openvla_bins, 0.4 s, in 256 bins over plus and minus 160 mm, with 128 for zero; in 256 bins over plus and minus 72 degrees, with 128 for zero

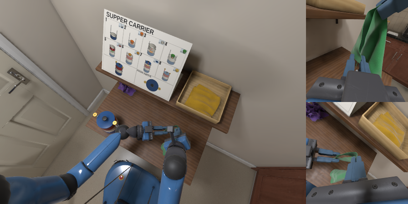R 117 137 686, 21 -32 92, 86 -38 -33, 2. L 64 154 804, 98 0 21, 8 91 -40, 16. Base. Camera 1037, 2 -40 -92

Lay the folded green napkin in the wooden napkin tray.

128 128 128 128 128 128 8 127 128 128 128 128 128 27 128 128 128
